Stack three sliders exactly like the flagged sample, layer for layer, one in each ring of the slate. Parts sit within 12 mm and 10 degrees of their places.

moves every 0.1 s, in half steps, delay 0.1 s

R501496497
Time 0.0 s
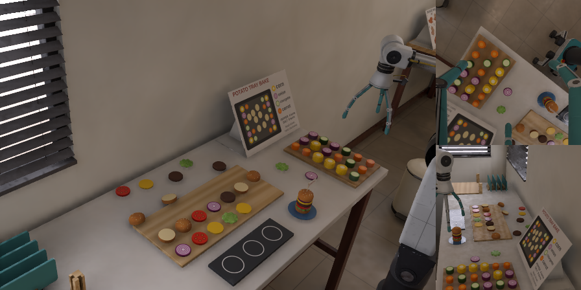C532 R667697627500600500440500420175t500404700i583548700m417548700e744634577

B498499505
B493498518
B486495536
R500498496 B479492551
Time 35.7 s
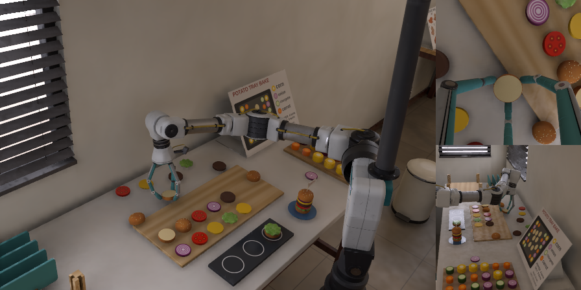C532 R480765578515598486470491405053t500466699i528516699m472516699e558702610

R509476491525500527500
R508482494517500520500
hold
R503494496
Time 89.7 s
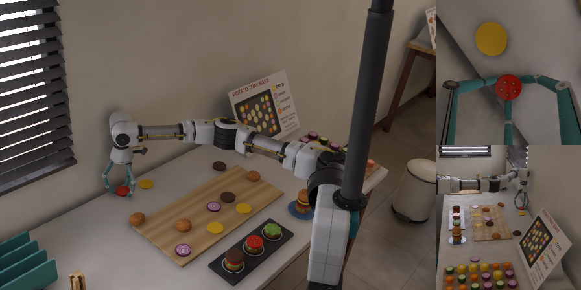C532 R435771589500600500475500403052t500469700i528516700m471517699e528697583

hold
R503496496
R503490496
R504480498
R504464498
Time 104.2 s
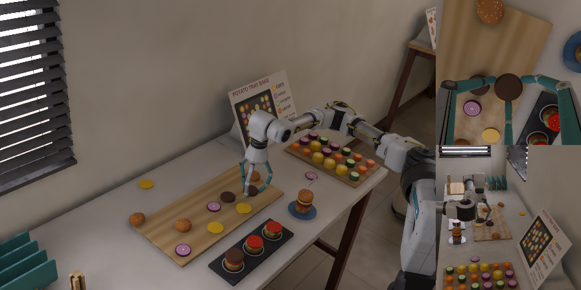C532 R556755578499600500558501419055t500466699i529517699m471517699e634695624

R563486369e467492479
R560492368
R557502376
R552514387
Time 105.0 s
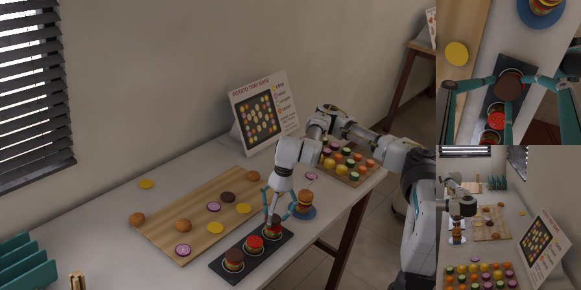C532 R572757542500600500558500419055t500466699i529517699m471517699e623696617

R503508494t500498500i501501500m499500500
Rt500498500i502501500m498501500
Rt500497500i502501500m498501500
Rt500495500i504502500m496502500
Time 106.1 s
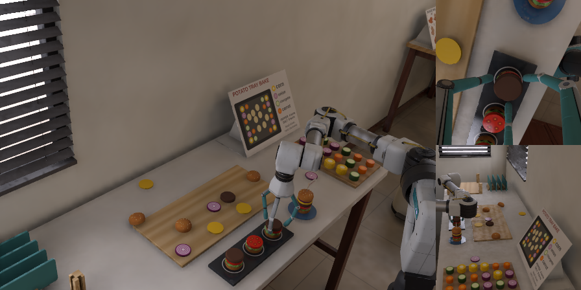C532 R573760541500600500558500419068t500460699i535520699m465520699e623698617

R499500498
hold
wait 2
R500472500
R495446507
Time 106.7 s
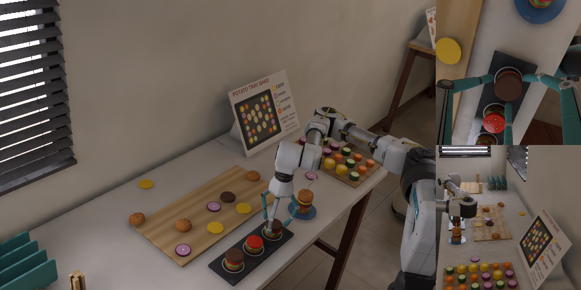C532 R573760541500600500558500419068t500460699i535520699m465520699e623698617

R474424529
R453424553
R430448579e515472512
R418478594e515486512
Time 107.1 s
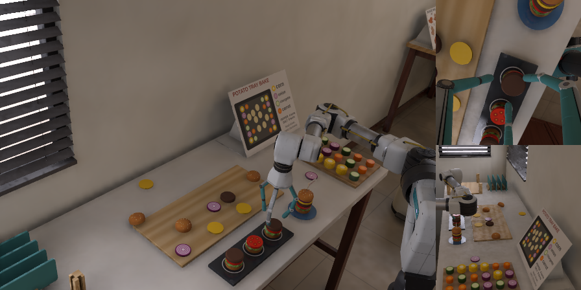C532 R570751545500600500559500419068t500460699i535520699m465520699e623693617

R411506602
R410522605
R410532605
R411538602
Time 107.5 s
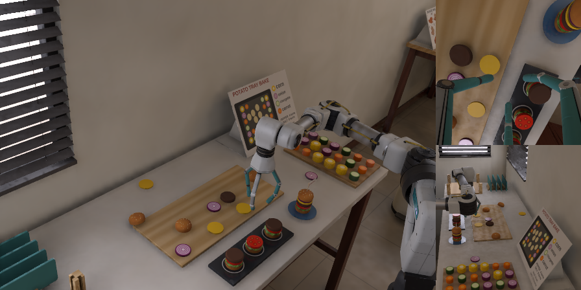C532 R556750560501600499558499419068t500460699i535520699m465520699e625692619

R414542599
R420542593
R433538580
R449534562e487510489
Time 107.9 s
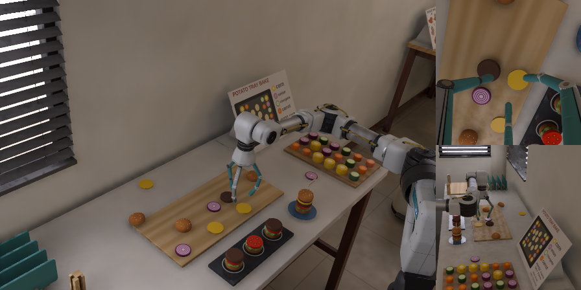C532 R542756576501600499559499419068t500460699i535520699m465520699e624695617

R469524536
hold
hold
hold
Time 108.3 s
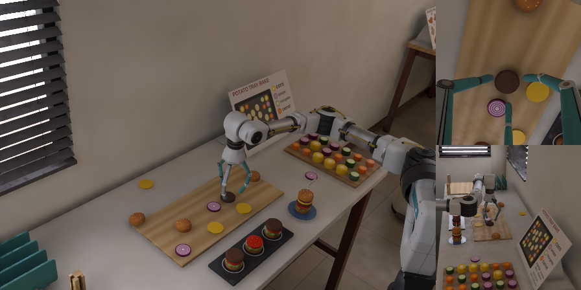C532 R535761584500600499559499419068t500460699i535520699m465520699e622696616

hold
R502518499
R502536499
R502544499
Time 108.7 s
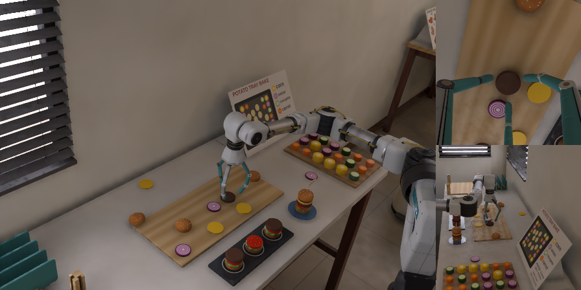C532 R535763585500600500559500419068t500460699i535520699m465520699e622697616

R502536499t500502500i498499500m502499500
R501520497t500508500i493496500m507496500
Rt500501500i499499500m501499500
Rt500504499i494497499m505497499
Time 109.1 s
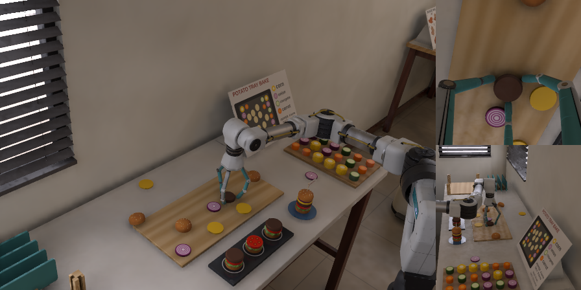C532 R535768585500600500558500419059t500465699i531518699m469518699e622700616

R501496497t500504499i494497499m505497499
R501490497t500505500
R501480497i496497500
R501464497m504497500
R503452496
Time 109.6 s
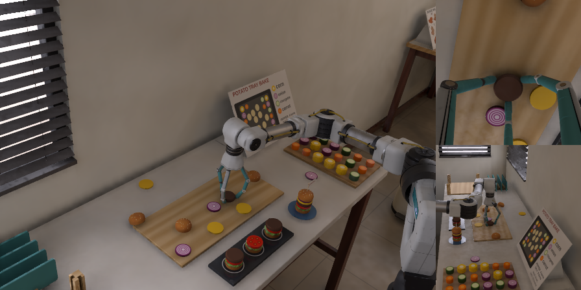C532 R535767585500600500559500419055t500466699i529517699m470517699e622700616

R504458498
R504474498i496498499m504498499
hold
hold
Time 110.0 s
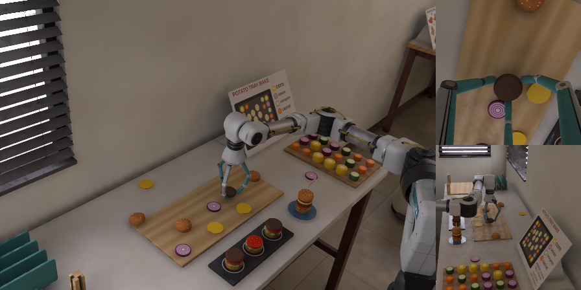C532 R535762585500600500559500419055t500466699i529517699m471517699e622697616

hold
R509492470
R517490442
R529482404e488494490
R539476379e484492486
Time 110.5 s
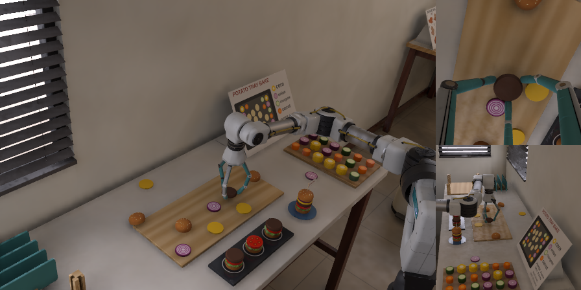C532 R536761582500600500558500419055t500466699i529517699m471517699e622697616

R545472364e476488481
R548470358
R547472356
R547472356
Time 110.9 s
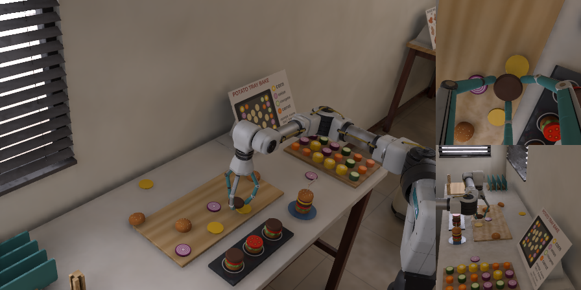C532 R542758562500600500559500419055t500466699i529517699m471517699e618695613

R546474354
R547480356
R544494363
R541508375e457504448
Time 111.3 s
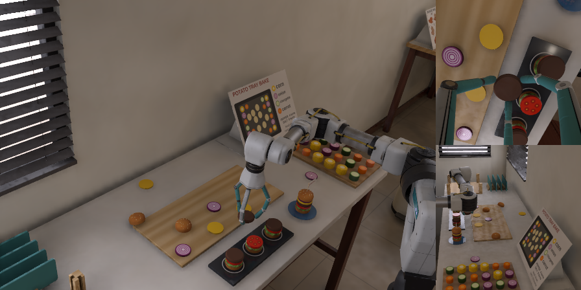C532 R549754540500600500558500419055t500466699i529517699m471517699e611695606

R532526405
R520538438i497499500m503499500
R511534469t500501500i499499500m501500500
R506524486t500499500i501500500m499500500
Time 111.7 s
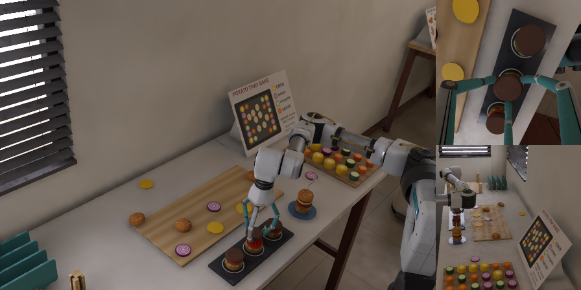C532 R554757523500600500558500419055t500466699i529517699m471517699e605696599

R503512494t500498500i501500500m499500500
R503504496t500498500i502501500m498501500
Rt500497500i502501500m498501500
Rt500495500i504503500m496502500
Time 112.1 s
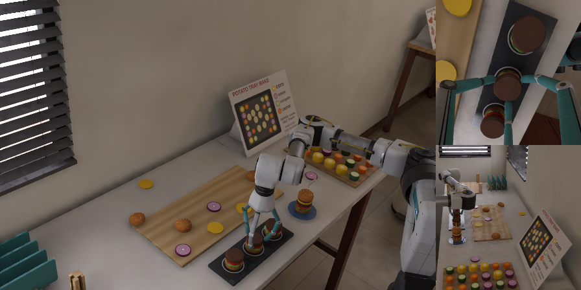C532 R555760522500600500559500419058t500464699i530517699m469518699e605698598

Rt500496500i504502500
Ri503502500m497502500
hold
hold
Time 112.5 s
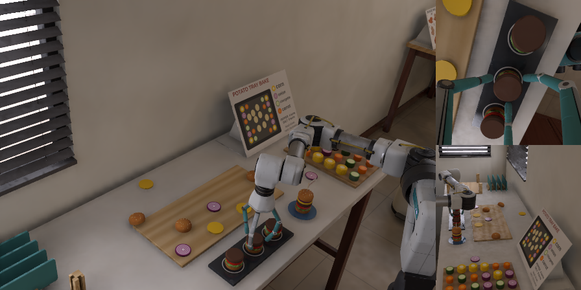C532 R555760522500600500559500419068t500459699i535520699m465520699e605698598

R500474500
R495450503
R477428512
R457424525
R432450542
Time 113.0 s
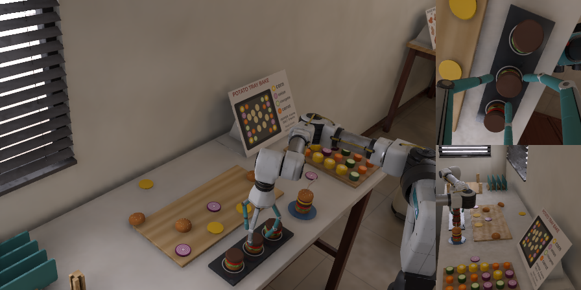C532 R554755523500600500558500419068t500459699i535520699m465520699e605695598

R411482555
R402518562
R400538563e490512485
R405548560
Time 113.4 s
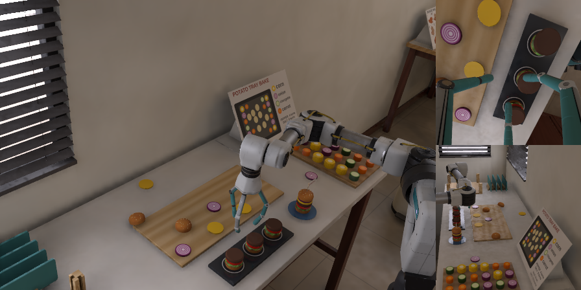C532 R541750530500600499558499419068t500459699i535520699m465520699e603692596

R412550557
R427546547
R446542535
R467526519
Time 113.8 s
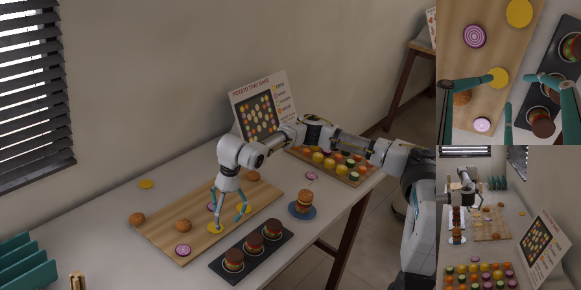C532 R527758540501600499558499419068t500459699i535520699m465520699e601695593

hold
hold
R499500498
hold
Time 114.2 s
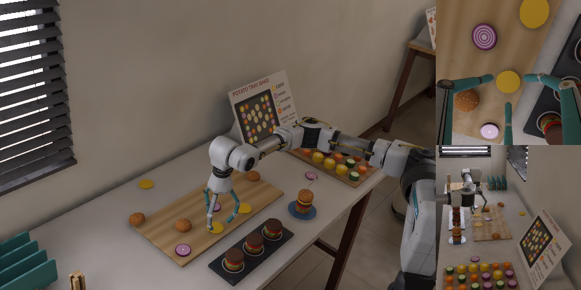C532 R523761543500600500559500419068t500459699i535520699m465520699e600696592

hold
R504518498
R504538498
R504546498
R502540499
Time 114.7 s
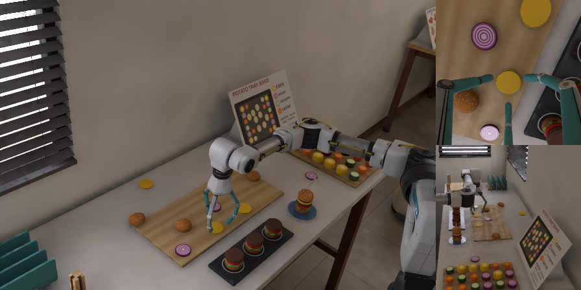C532 R523764543500600500559500419068t500459699i535520699m465520699e601698592

R501524497
hold
hold
Rt500503500i498499500m502499500
